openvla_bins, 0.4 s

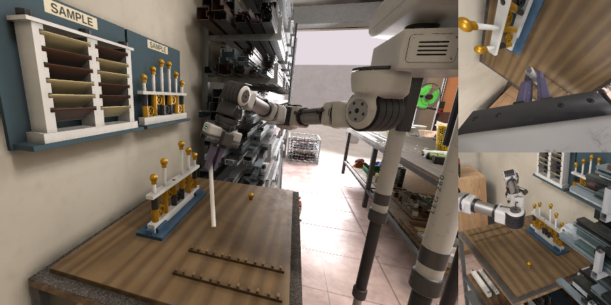R -54 40 692, -33 93 16, 83 20 52, 11. Base. Camera 447, 4 -97 -24

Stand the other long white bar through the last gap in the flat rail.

86 66 149 191 83 144 1 128 128 128
